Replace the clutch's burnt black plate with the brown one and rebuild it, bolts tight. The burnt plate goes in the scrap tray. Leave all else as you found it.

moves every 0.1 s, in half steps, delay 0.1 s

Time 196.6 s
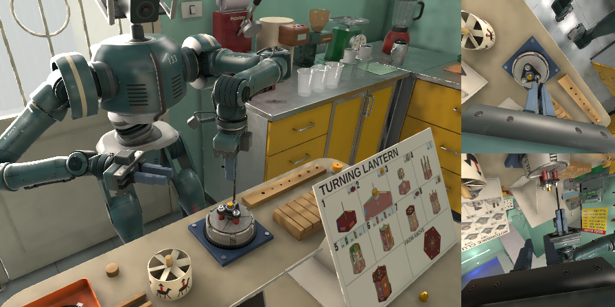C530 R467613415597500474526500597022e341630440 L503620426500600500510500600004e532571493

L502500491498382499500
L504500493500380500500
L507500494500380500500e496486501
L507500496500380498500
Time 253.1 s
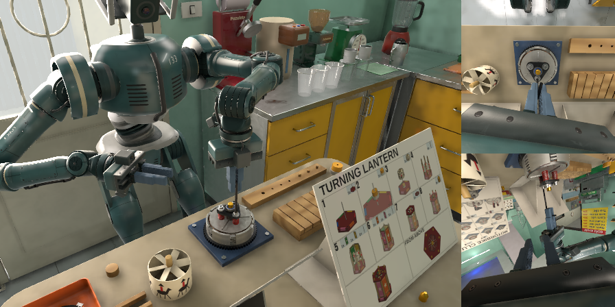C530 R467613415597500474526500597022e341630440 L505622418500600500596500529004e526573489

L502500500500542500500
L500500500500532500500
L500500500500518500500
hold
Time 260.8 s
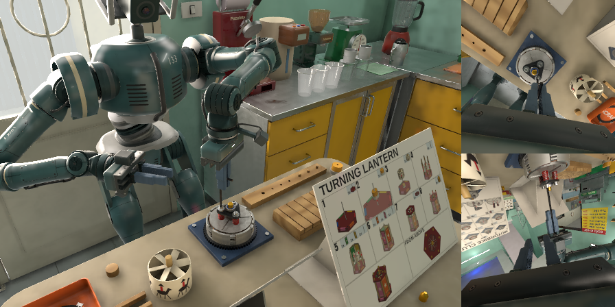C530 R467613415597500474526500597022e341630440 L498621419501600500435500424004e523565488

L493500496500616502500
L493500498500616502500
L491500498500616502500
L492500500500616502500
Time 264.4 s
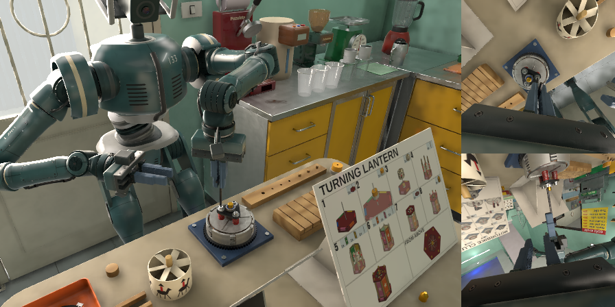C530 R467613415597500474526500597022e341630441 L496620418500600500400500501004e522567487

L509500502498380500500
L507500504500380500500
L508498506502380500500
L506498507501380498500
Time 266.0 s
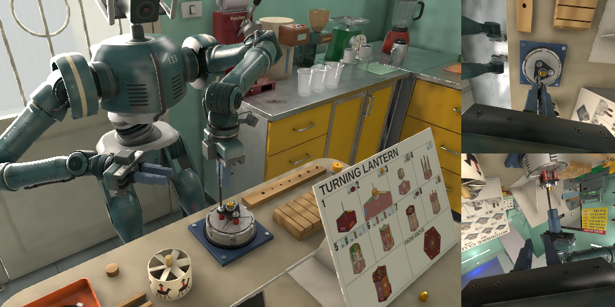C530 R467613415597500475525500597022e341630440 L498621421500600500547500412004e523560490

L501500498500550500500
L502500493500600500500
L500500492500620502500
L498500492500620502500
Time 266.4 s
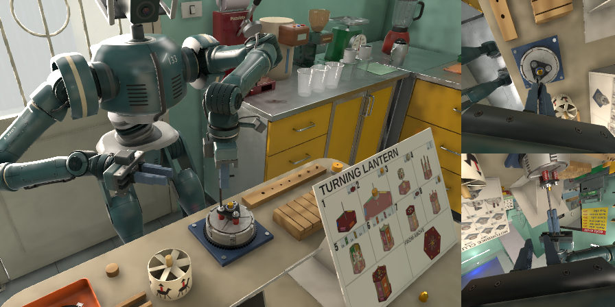C530 R467613415597500474526500597022e341630440 L498621420500600500492500400004e524563489

L496500493500622500500
L494500493500622500500e494508493
L492500494500622502500
L493500496500622502500
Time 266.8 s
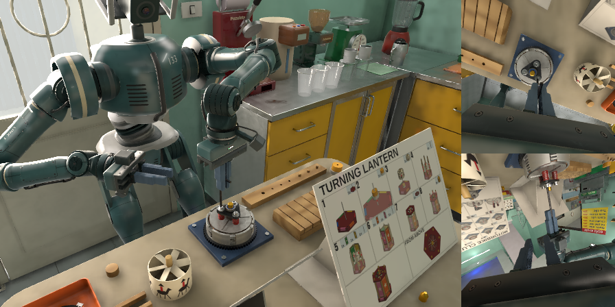C530 R467613415597500474526500597022e341630440 L497621418501600500417501444004e523565488

L491500498500622502500
L491500498500622502500
L492500500500622502500
L490500502500622502500
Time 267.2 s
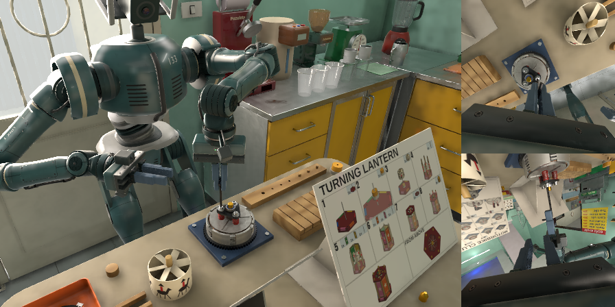C530 R467613415597500475525500597022e341630440 L496622418500600500404500529004e522568487

L493500504500622502500
L493500506500620502500
L496500507500620502500
L496500507500622502500
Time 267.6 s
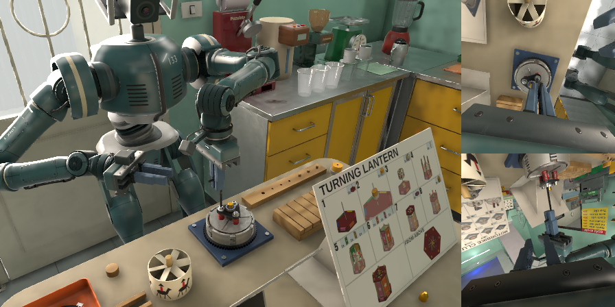C530 R467613415597500475525500597022e341630440 L495622419501600500462500592004e523570487

L498500509500622502500
L500500508500622502500
L502500508500622502500
L504500507500622502500
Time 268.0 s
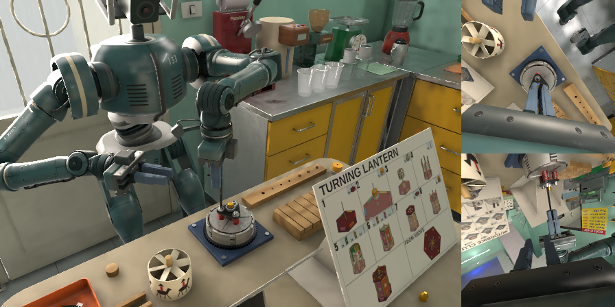C530 R467613415597500475525500597022e341630440 L495622421500600500548500588004e525572488

L503500505500622502500e507502504
L505500505500622502500
L507500502500620500500
L506500500500612500500
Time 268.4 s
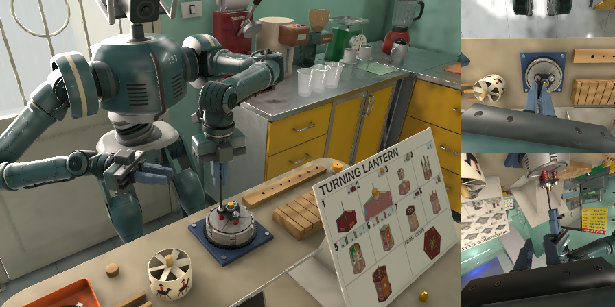C530 R467613415597500475525501597022e341630441 L496622422500600500598500518004e527573489

L504492499
L500486500500502500500
L494486500500444500500
L492494500500402500500
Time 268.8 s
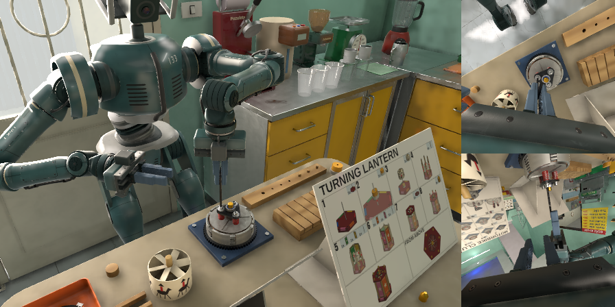C530 R467613415597500474526500597022e341630441 L496620422500600500600500508004e527572489

L493502498500384500500
L495502495500382500500
L494500493500382498500
L494500493500380498500
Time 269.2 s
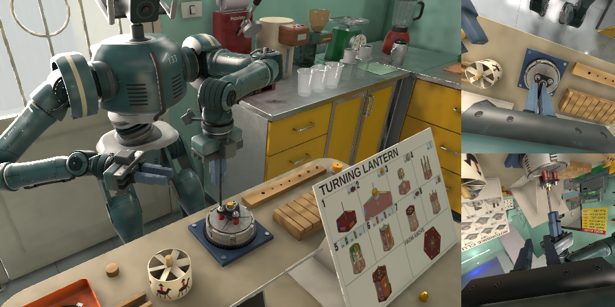C530 R467613415597500474526500597022e341630441 L495620421500600500559500581004e525571488

L498500492500380500500e491486496
L500500492500380500500
L502498491500380498500
L502500493500380498500
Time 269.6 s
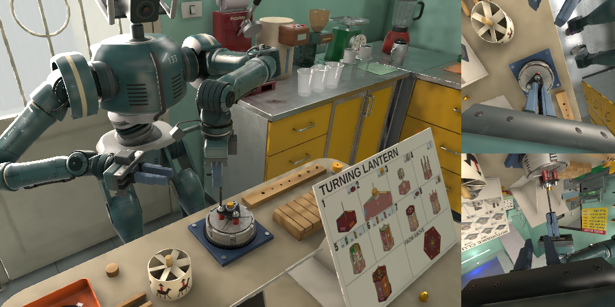C530 R467613415597500474526500597022e341630441 L494620419500600500476500597004e523569487

L504500493500380500500
L507500494500380500500
L507500496500380498500
L508500498500382498500
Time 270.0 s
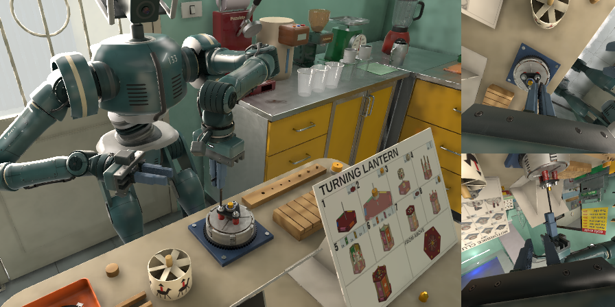C530 R467613415597500474526500597022e341630441 L496620418500600501410500543004e522567487

L508500498500380498500
L508500500500380498500
L507500502500380498500
L507498504500380500500e502482508
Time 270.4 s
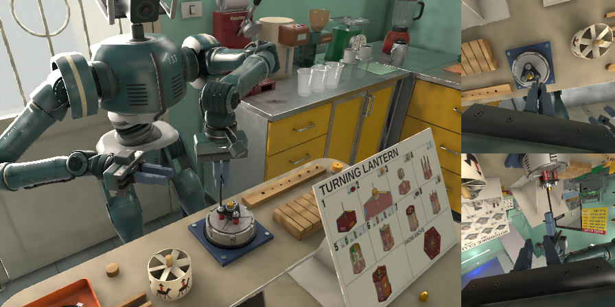C530 R467613415597500475525500597022e341630441 L497620418500600500409500458004e522566488

L508500506500382500500
L506500507500380498500
L504500507500380498500
L502498508500380500500
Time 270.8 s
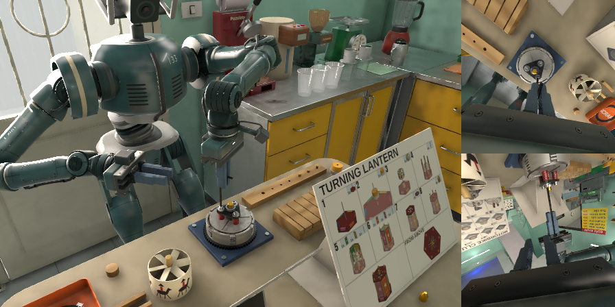C530 R467613415597500475525500597022e341630441 L498620419500600500474500404004e523562489

L500500508500380500500
L498500507500388500500
L499500504500430500500
L499502502500474500500
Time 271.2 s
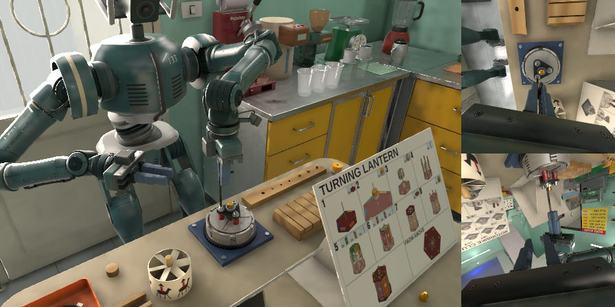C530 R467613415597500475525500597022e341630441 L498620421500600500545500411004e523559491

L500506500
L500508500
L500508500
L500506500
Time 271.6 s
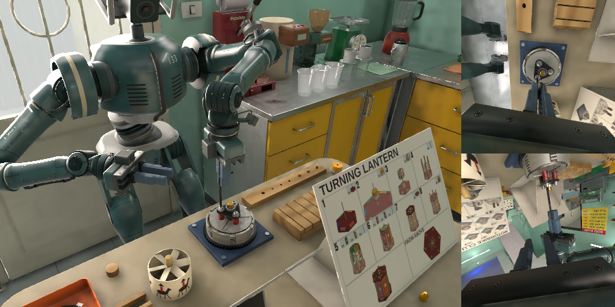C530 R467613415597500475525500597022e341630441 L498621421500600500547500412004e523559490

L500506500
L500502500
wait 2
L501500498500548500500
L500500494500598500500
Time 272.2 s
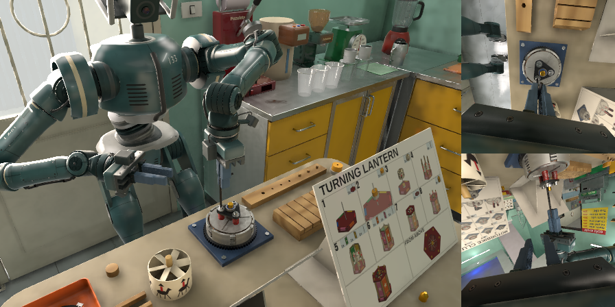C530 R467613415597500475525500597022e341630441 L498622421500600500544500410004e523560490

L500500492500620500500
L498500492500622502500
L496500493500622502500
L494500493500622502500
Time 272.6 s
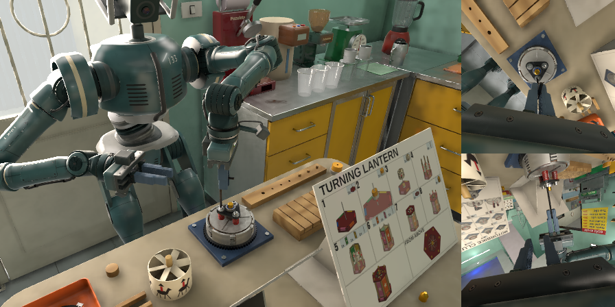C530 R467613415597500474526500597022e341630441 L498622419500600500460500409004e523564489

L492500494500622500500
L493500496500622502500e495506495
L491500498500620502500
L491500498500620502500
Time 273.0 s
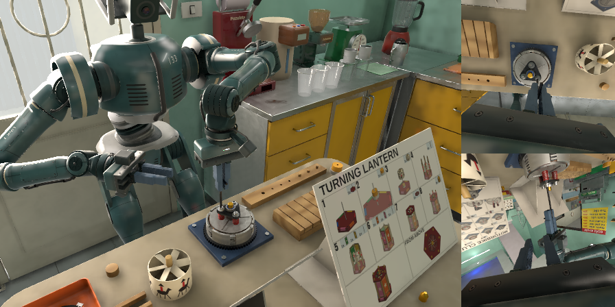C530 R467613415597500474526500597022e341630440 L497622418500600500403500474004e522566488

L492500500500622502500
L492500502500622502500
L493500504499622502500
L493500506500622502500
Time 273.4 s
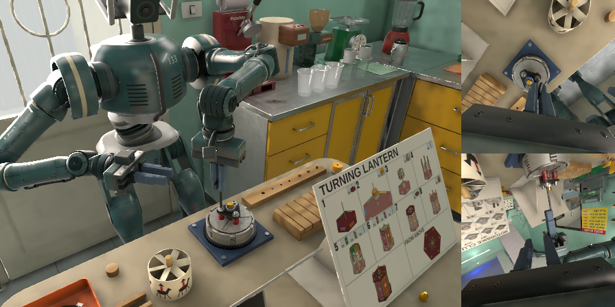C530 R467613415597500475525500597022e341630440 L495622418500600500419500558004e523569487

L493500506500620502500
L496500507500620502500
L498500509500622502500
L500500508500622502500
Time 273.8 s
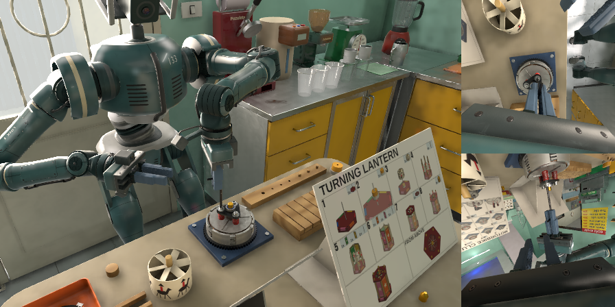C530 R467613415597500475525500597022e341630440 L494622420500600500494500600004e524571488

L502500508500622502500
L504500507500622502500
L505500505500622502500
L505500505500622502500
